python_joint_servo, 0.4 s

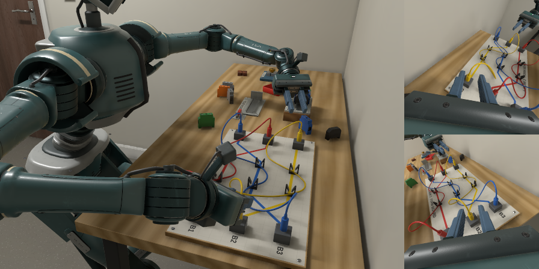R joints 81 86 -87 105 -38 48 -68, 459 -299 112, 40 77 -50, 89 -46 -1, 30. L joints 91 53 -97 83 -33 47 -70, 574 162 122, 25 -84 -49, -96 -29 0, 30. Torso joints 279. Base. Camera 506 -807 498, -20 87 -45, 97 23 1
right.servo_j([1.409, 1.509, -1.523, 1.838, -0.666, 0.830, -1.191])
right.gripper.move(0.030)
left.servo_j([1.588, 0.926, -1.692, 1.441, -0.584, 0.826, -1.214])
left.gripper.move(0.030)
torso.move(0.279)
base.move(0.000, 0.000, 0.000)

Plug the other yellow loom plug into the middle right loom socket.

right.servo_j([1.506, 1.475, -1.428, 1.780, -0.717, 0.966, -1.028])
left.servo_j([1.750, 0.956, -1.721, 1.443, -0.566, 0.925, -1.121])
torso.move(0.277)
